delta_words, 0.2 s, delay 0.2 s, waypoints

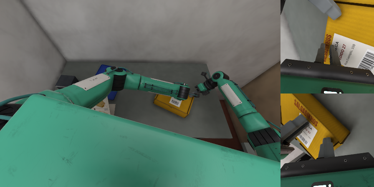R 368 724 393, -53 84 -10, 80 53 27, 0. L 290 717 427, 27 81 52, -38 59 -71, 13. Base. Camera 817, 0 87 49, 100 0 0

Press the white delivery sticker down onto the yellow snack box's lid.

R left 1 down 8 cw 1 tipright 1 L left 17 down 6 near 33 tipaway 0 open 1 B500501499
